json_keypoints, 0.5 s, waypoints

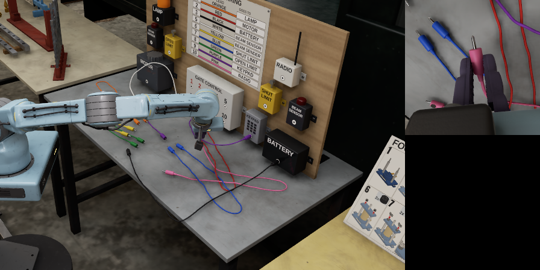R 706 67 88, -8 44 -90, 99 15 -1, 12. Base. Camera 623 -1336 1004, 6 84 -55, 100 -4 5
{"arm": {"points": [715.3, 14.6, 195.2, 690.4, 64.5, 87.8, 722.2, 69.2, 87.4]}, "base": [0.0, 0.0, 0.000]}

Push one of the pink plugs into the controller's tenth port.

{"arm": {"points": [716.6, 67.3, 199.2, 729.0, 119.3, 91.4, 747.1, 110.6, 91.1]}, "base": [0.0, 0.1, 0.000]}
